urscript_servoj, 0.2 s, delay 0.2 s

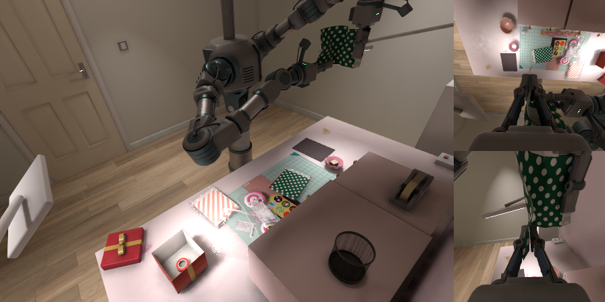R joints 55 65 -43 141 -121 21 -150, 416 -83 553, 52 86 4, 86 -52 -1, 2. L joints 126 -11 -99 39 -56 107 30, 503 -86 593, 0 0 -100, -37 -93 0, 2. Torso joints 439. Base. Camera 529 -957 817, -44 67 -60, 87 49 -9
servoj([0.9613, 1.1312, -0.7506, 2.4527, -2.1109, 0.3674, -2.6105]) # right
rq_move(251) # right
servoj([2.1934, -0.1888, -1.7266, 0.6759, -0.9736, 1.8656, 0.5319]) # left
rq_move(251) # left
set_torso([0.439])
set_base([0.000, 0.000, 0.0000])

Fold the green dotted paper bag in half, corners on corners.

servoj([0.9952, 0.9494, -0.7814, 2.3790, -2.2050, 0.4758, -2.5960]) # right
rq_move(255) # right
servoj([2.1718, -0.1856, -1.6685, 0.6771, -1.0317, 1.8816, 0.0119]) # left
rq_move(255) # left
set_base([0.000, 0.000, -0.0001])
